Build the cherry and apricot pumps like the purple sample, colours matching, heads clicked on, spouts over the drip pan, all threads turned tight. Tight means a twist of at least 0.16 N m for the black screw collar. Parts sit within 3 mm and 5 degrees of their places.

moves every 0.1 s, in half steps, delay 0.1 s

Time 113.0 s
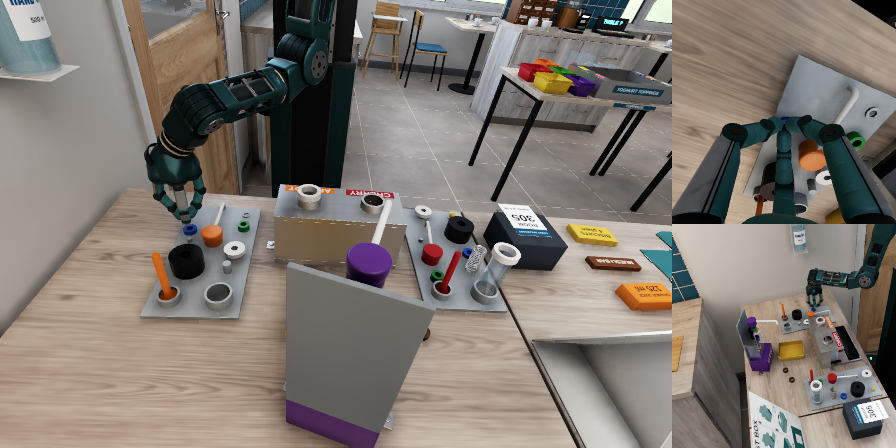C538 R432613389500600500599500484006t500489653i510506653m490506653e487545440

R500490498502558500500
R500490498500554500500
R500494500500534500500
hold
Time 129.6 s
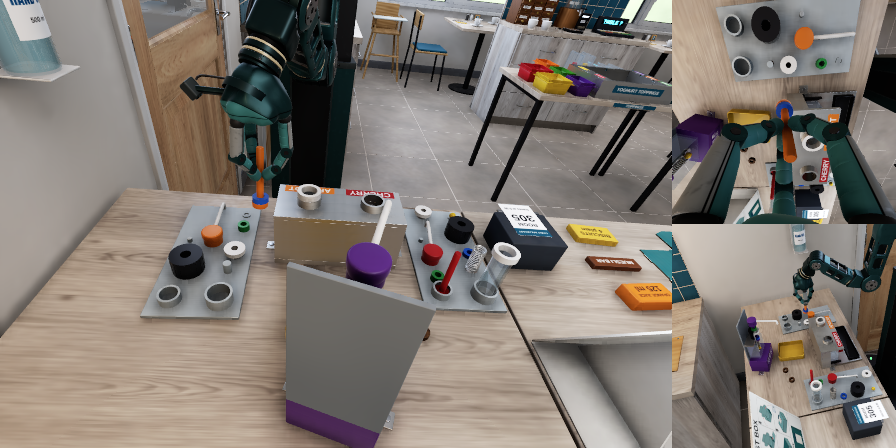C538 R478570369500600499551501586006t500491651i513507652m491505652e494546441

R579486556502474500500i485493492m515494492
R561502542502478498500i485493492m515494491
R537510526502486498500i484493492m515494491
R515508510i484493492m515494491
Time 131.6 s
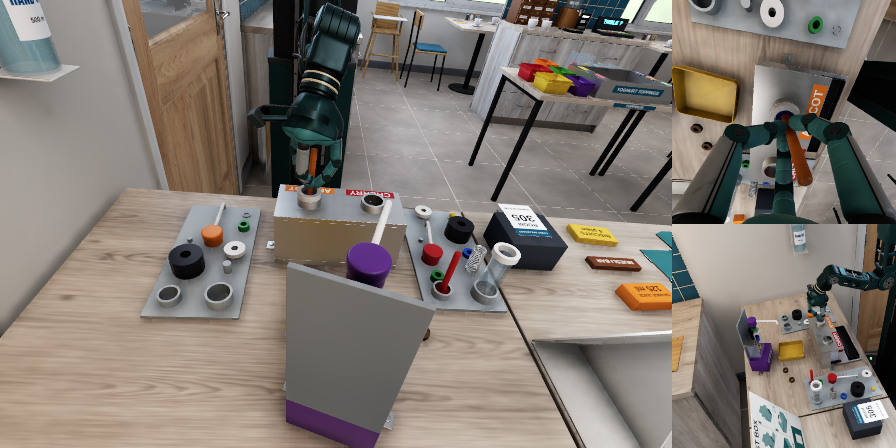C538 R496583380500600505533495594005t500495650i514508652m491505652e495546456

Rm514493491
Ri483491491m514493491
Ri483492491m514493492
R500500496496500500500t500502498i483492491m515494492
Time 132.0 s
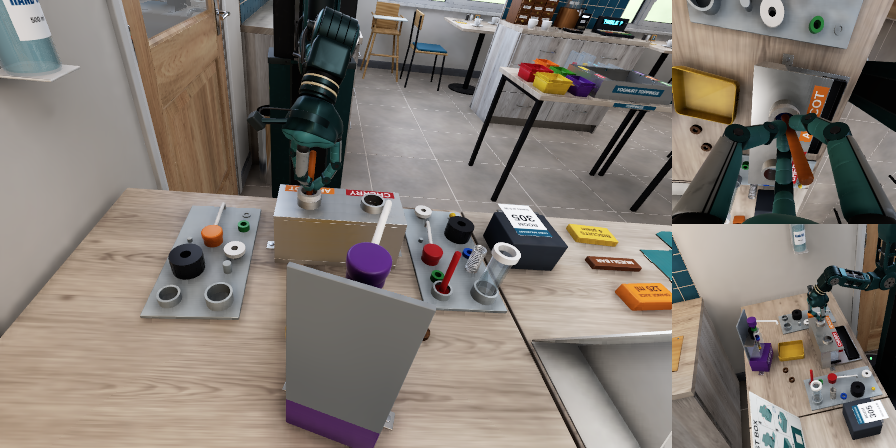C538 R496583381500600504533496594005t500495650i514508653m491505652e495546456

R500500496494500499500i483492491m515494492
R500500496494500499500i483492491m515494492
R500498496494500501500t500502499i483492491m515494491
Ri482492490m515494491
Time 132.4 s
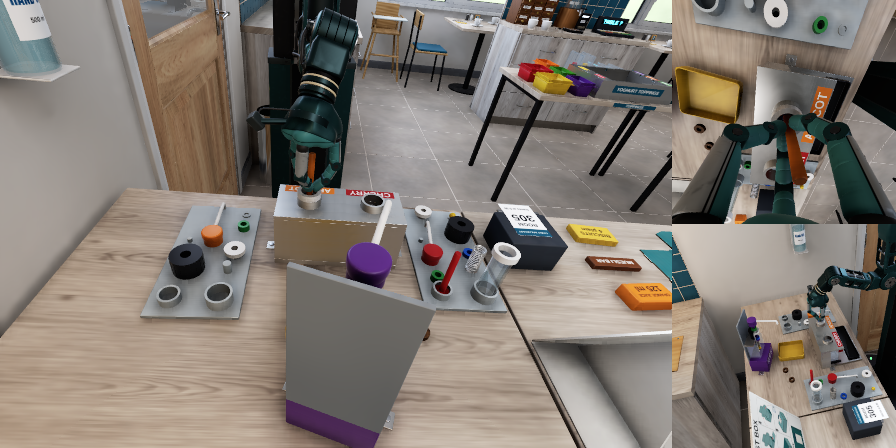C538 R496583380500600501533499594005t500494649i514508653m491505652e494546458

Ri482492490m516495491
Ri482492490m516495491
Ri482493490m516495491
Rt500501500i491496496m508497496
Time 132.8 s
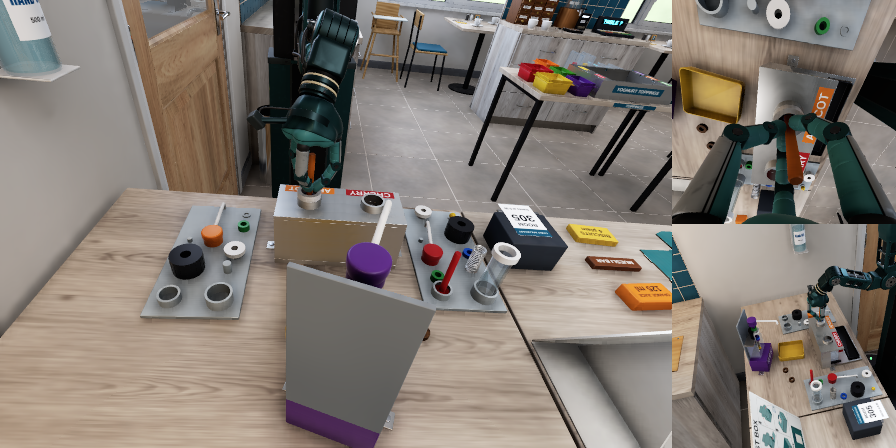C538 R496583380500600500533500594005t500494649i514508652m491505652e494546458

R500502500t500500499i500500501m501500500
Rt500499500i501500500m499500500
Rt500498500i501501500m499501500
R500500500t500497500i501501499m498501499
Rt500497500i502501499m498501499
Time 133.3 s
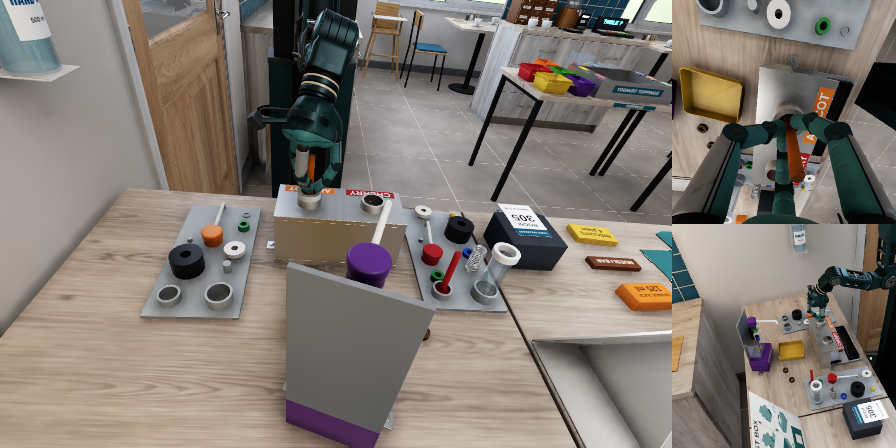C538 R496583379500600500533500594009t500493649i516509653m489506653e494546458

R500492500t500496500i503502499m497502499
R500482500i502501500
R500476500t500495502i499500500m497502501
R500478500t500495502i498499500m498501501
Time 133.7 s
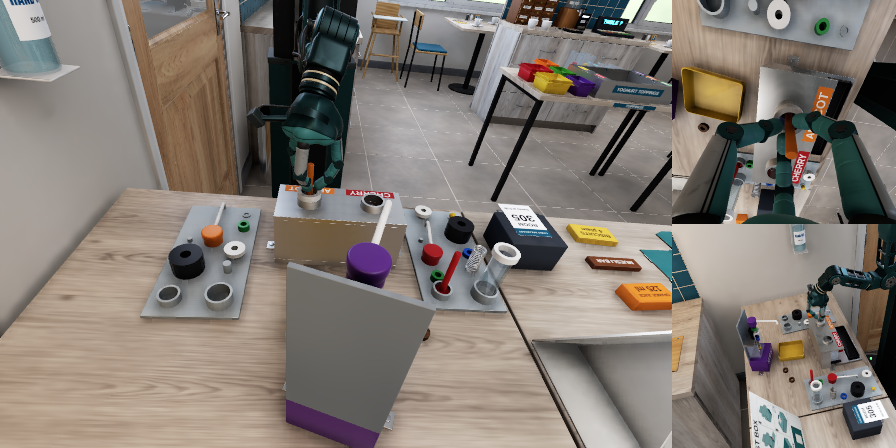C538 R496582379500600500533500594015t500489649i518510652m486508652e494546458

R500484500t500495503
R500492500t500496501
hold
Rt500499500
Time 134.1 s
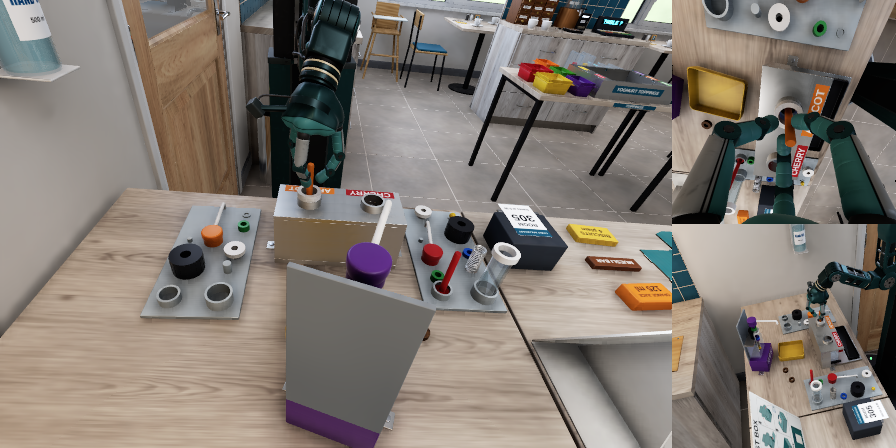C538 R496578379500600500533500594019t500483652i516509652m485509652e494546457

hold
R500488500t500494501i505503500m494503500
R500464500t500488500i509505500m489506500
R485444496500506500500t500484500i513508500m486508500
R457438489500516500500
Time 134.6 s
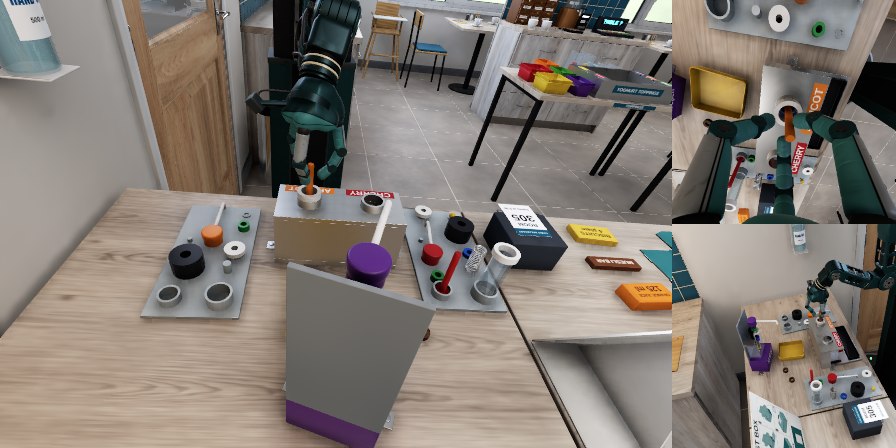C538 R496575379500600500533500594030t500476653i520512652m480511652e495546455

R429450480502528500500
R409472474502536500500
R403504475500536500500
R407536478500532500500
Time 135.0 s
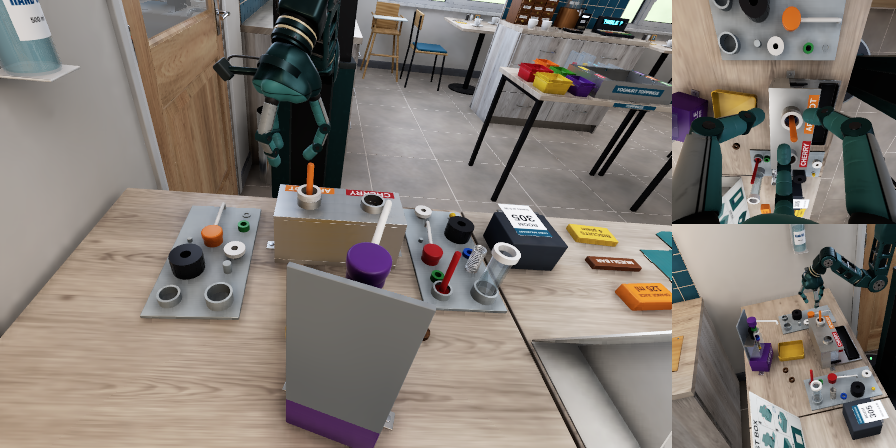C538 R481565375500600500552500585053t500465652i530517652m470517653e494546443

R423562480500526502500
R440582484500522502500
R457596489498516502500
R469604491498510502500
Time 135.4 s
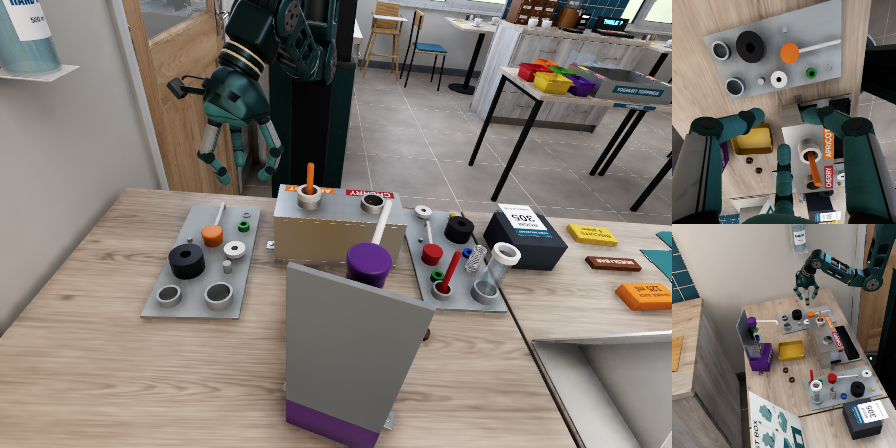C538 R467576372501600501566499576053t500465652i530517652m470517653e493546443

R479606494498506502500
R485606496500504500500
R494598499500502500500
R498580500498502502500
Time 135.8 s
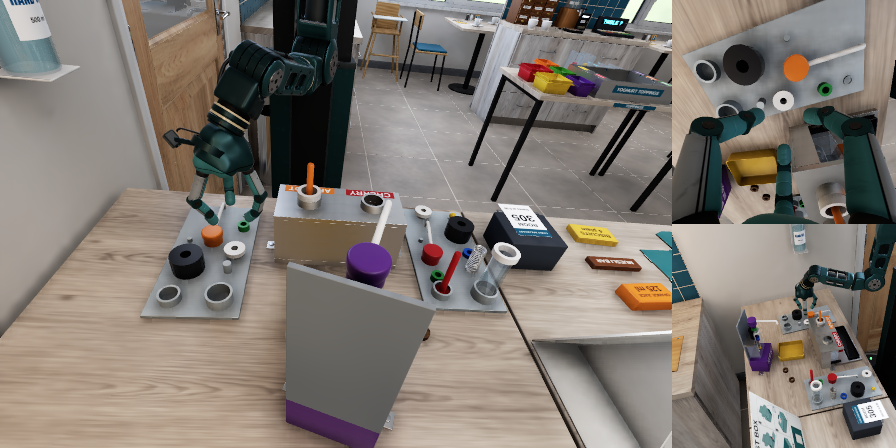C538 R461600370501600501570499571053t500465652i530517652m470517653e493546445

R502552500
R502524500
R500506500
hold
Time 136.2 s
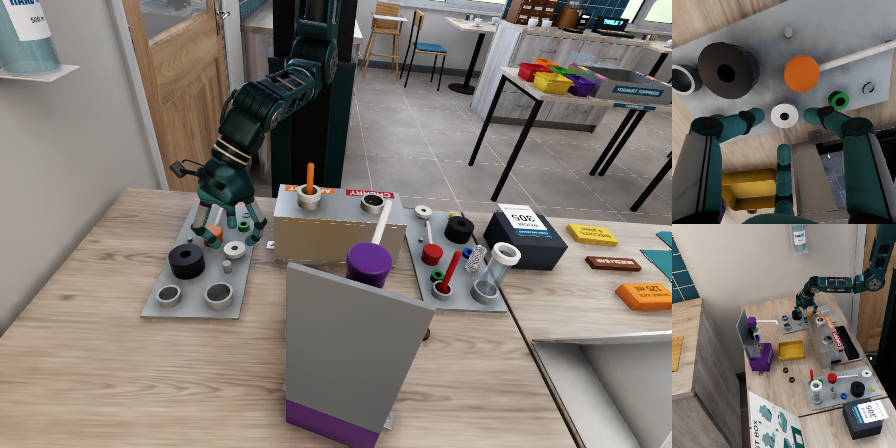C538 R461609370500600500571500571053t500465652i530517652m470517653e493546445

hold
R500512502
R500526502
R502538502
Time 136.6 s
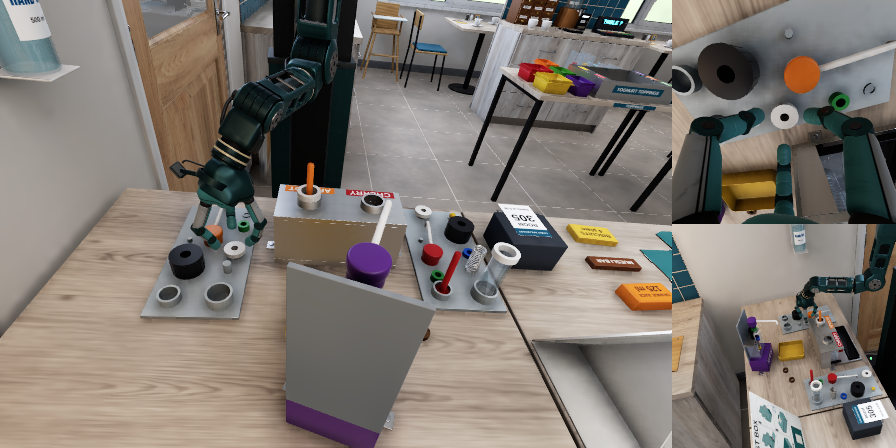C538 R461611370500600500570500571053t500465652i530517652m470517653e493546446

R500540500
R500526500
hold
R500500500
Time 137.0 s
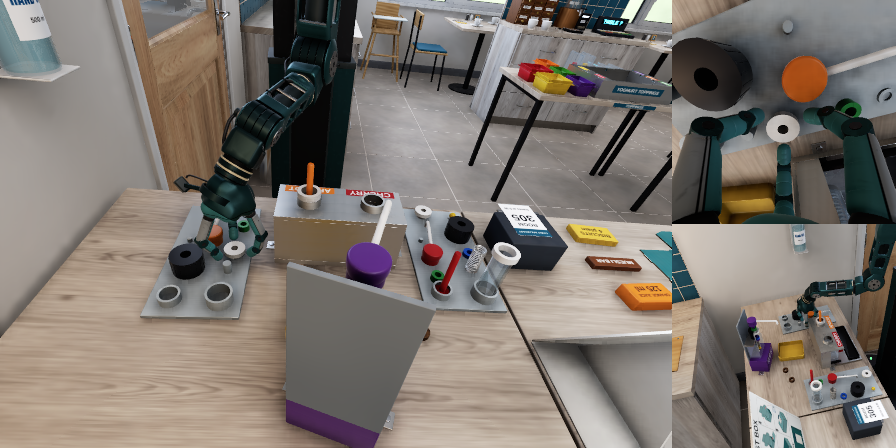C538 R461617371500600500571500571053t500465652i530517652m470517653e493546445

hold
Rt500502500i498499500m503498500
Rt500505500i496497500m505497500
hold
Rt500505500i496498500m505497500
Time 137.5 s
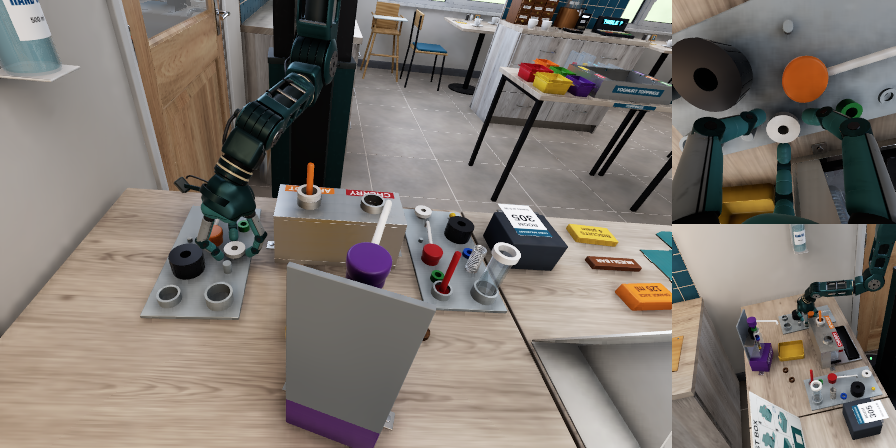C538 R461617371500600500571500571045t500469652i527516652m474515653e493546445

Rt500505500i496497500m505497500
Rt500505500i496498500m505497500
Rt500505500i496497500m505497500
Rt500502499i497498499m504498498
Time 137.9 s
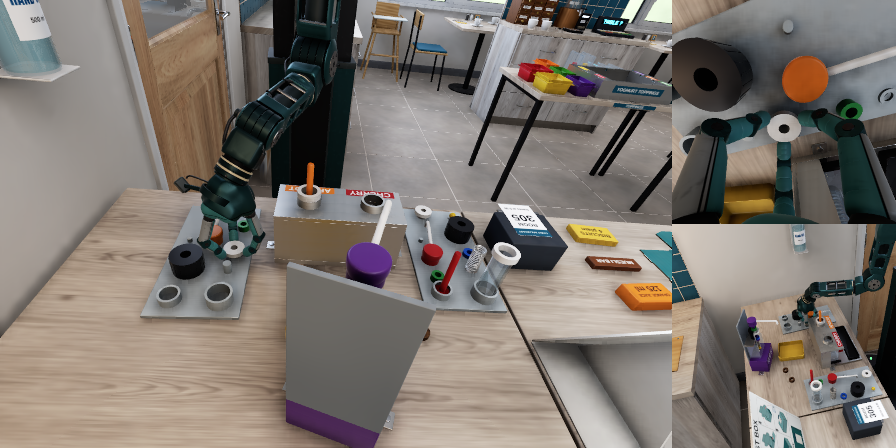C538 R461617371500600500571500571037t500473653i524514653m477513653e493546445

Rt500508497i489494496m511494495
Rt500513494i483490491m518490490
R500496498t500515494i481489490m519489490
R500472498t500515494
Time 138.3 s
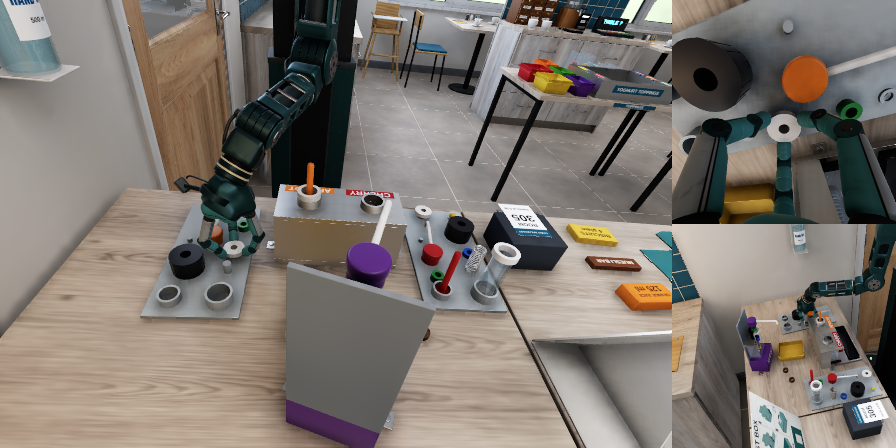C538 R461617371500600500571500571034t500474652i523513652m479512652e493546445

R502444500t500510496i488493494m513493494
R506416503500498498500
R513396505500496498500t500511496i487492494m514492494
R523388508500494500500t500512495i484491493m516491492
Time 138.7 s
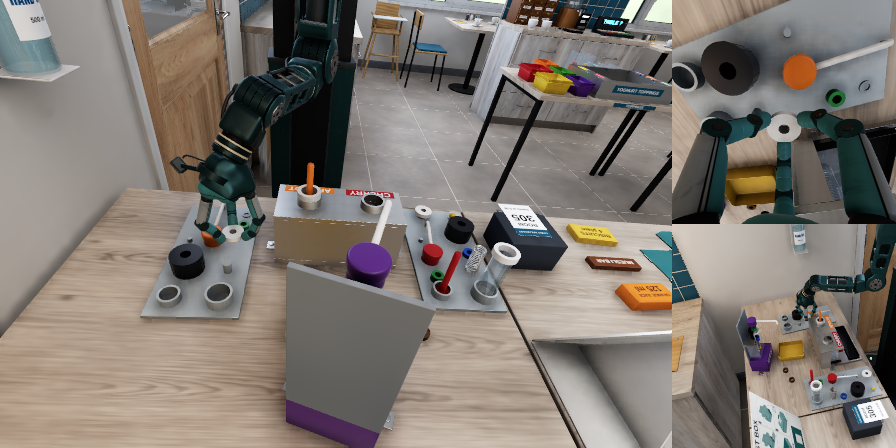C538 R462604371500600500570500571035t500474652i523513652m479512652e493546446

R533390510502490500500t500514494i483490492m518490491
R548396513502486500500i482489492m519489491
R558400516502484500500t500514494i482489491
R569410521502478500500
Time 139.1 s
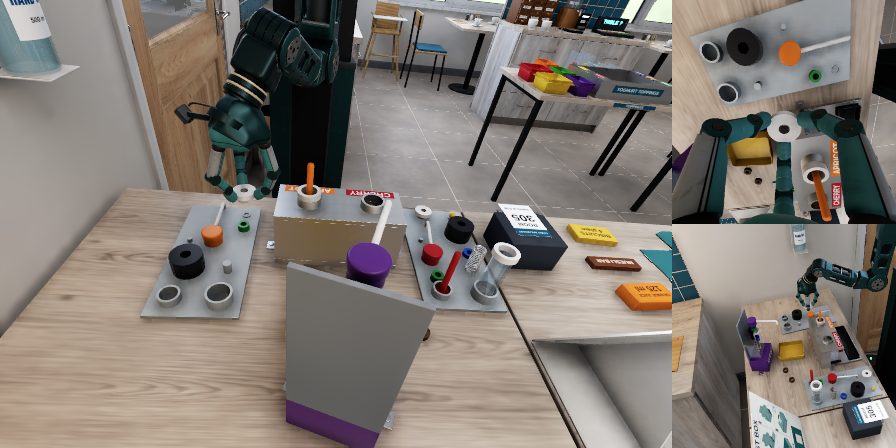C538 R469582373500600499564501577034t500474652i523513652m479512652e494546447

R579418523502474498500
R590434528502470498500
R592450528500466500500
R577478524500470500500
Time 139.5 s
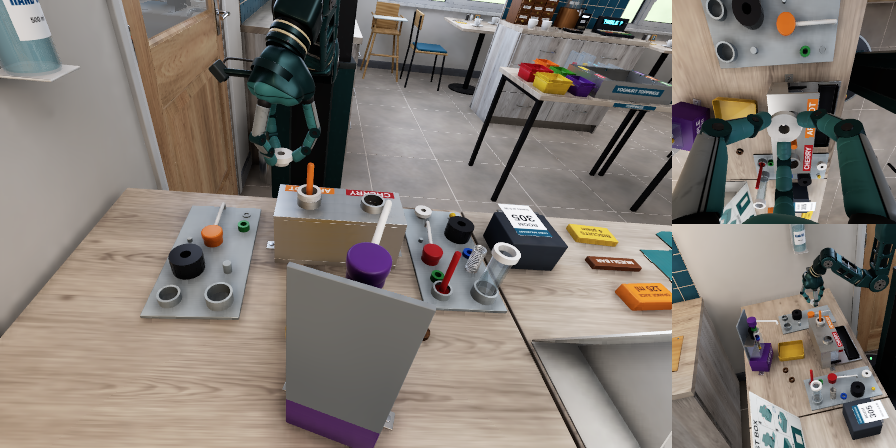C538 R486566378500600500549500587034t500474652i523513652m479512652e495546447

R556500518502478498500
R531508509502488498500
Rt500510496i488493495m513492494
hold
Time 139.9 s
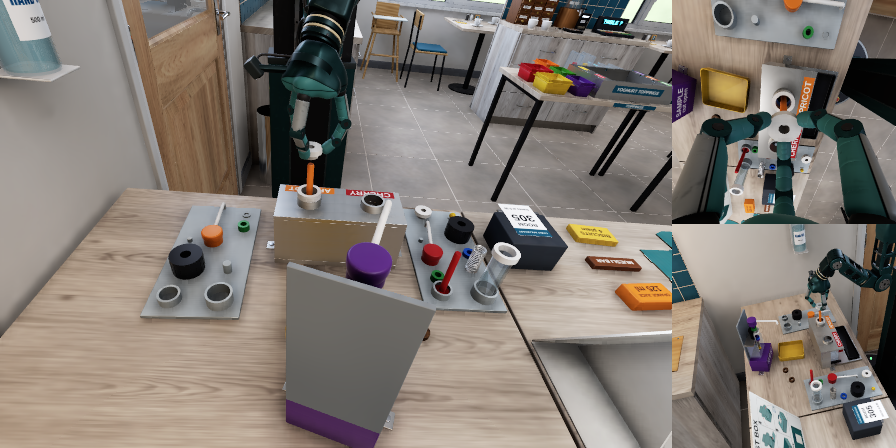C538 R496565381500600500536500593034t500474652i523513652m479512652e495546450

hold
R502508500t500512495i485491493m515491492
R504516500t500517493i479488490m521488489
R502520500i479487489m522487488
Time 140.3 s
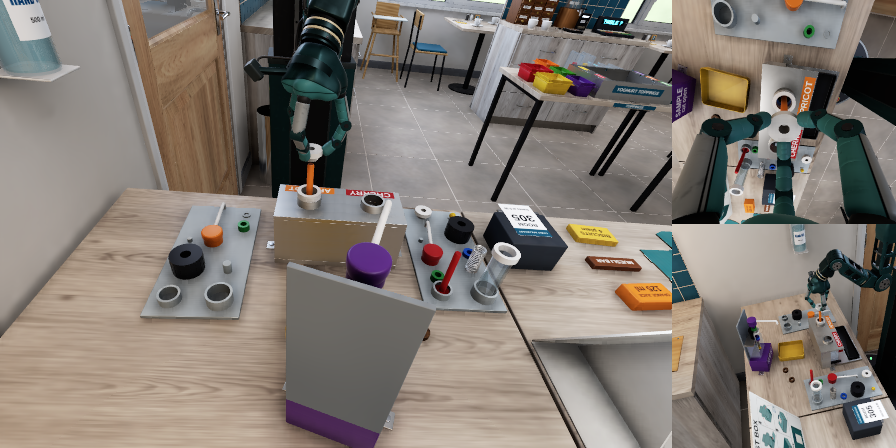C538 R496566381500600500536500593034t500474652i523513652m479512652e495546451

R500524500
R500538500t500517492i479487489
R500550500
R500558502
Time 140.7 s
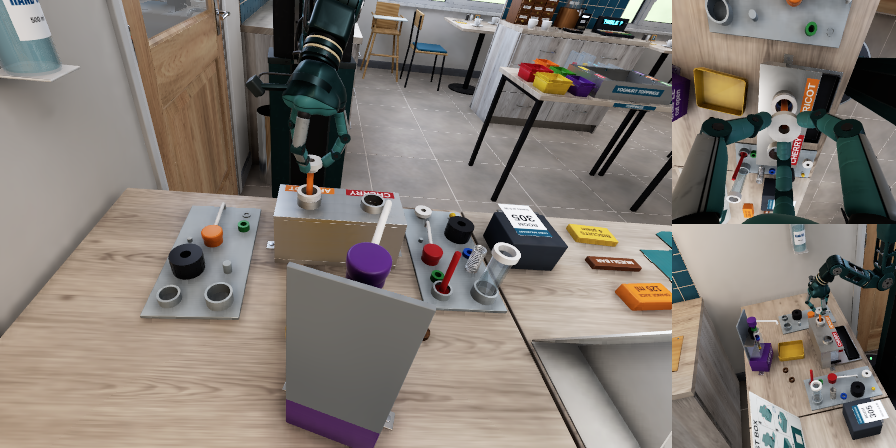C538 R496572381500600500536500593034t500475652i522513652m479512652e495546454

R500558500
R500550500
R500536500t500517493
R500524502
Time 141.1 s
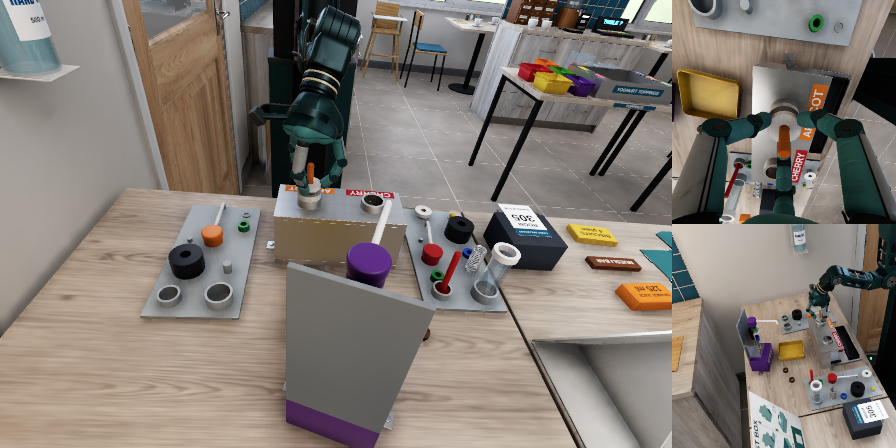C538 R496583381500600500536500593034t500475652i522513652m479512652e494546459

R501522506t500518492i477486488m523486487
R499528506t500521491i474485486m526485485
R499530508t500523489i472483483m528483482
R499526508t500524488i470483482m530483481
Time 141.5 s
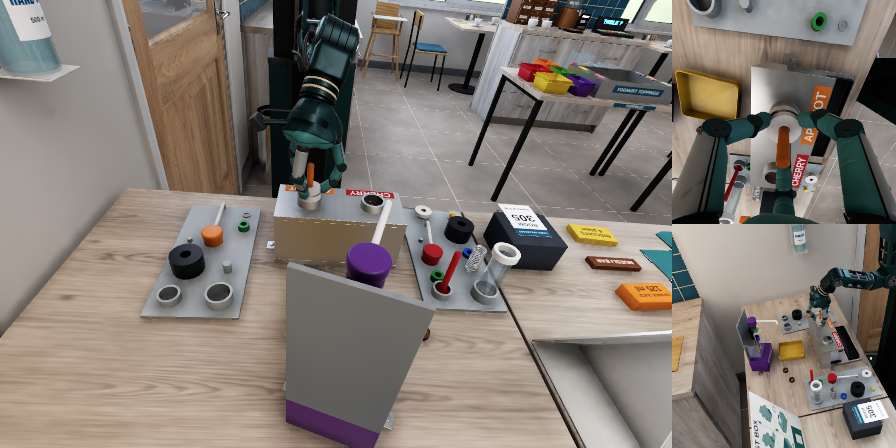C538 R496585381500600498536502593033t500475652i522513651m479512651e494546461

R499524506
R498512502
R500500500
R500498500
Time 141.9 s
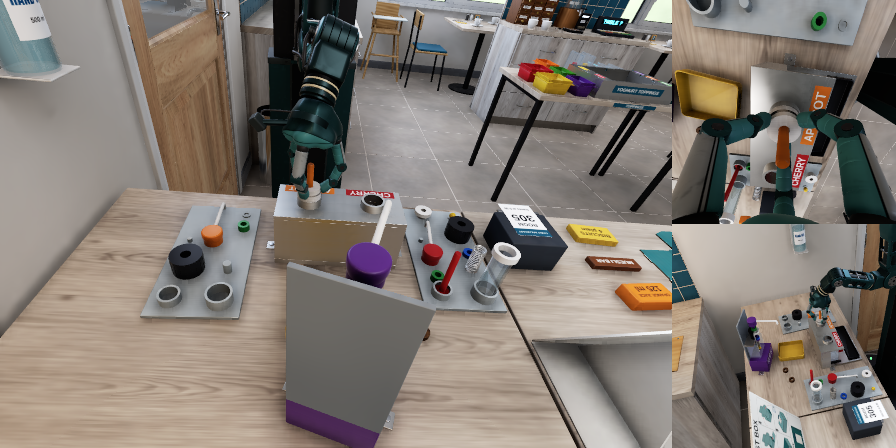C538 R496585381500600499536501593033t500475651i522513651m479512651e494546461

hold
Rt500521490i473484484m527484484
Rt500520491i474485485m526485485
Rt500517493i478488489m522488489
